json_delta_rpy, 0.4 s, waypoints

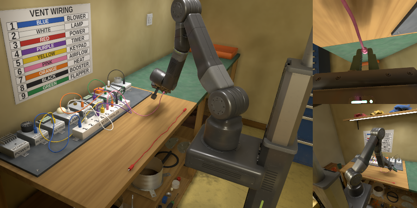R 472 -358 87, 12 -76 -64, 99 7 11, 12. Base. Camera -54 988 695, 35 -83 -43, -90 -42 7

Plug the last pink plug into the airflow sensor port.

{"arm": {"position": {"x": 44.4, "y": 10.0, "z": 59.0}, "rotation": {"roll": 18.0, "pitch": -10.9, "yaw": -18.4}, "grip": 0.00}, "base": {"forward": 0.1, "left": 0.0, "turn_left": 0.0}}
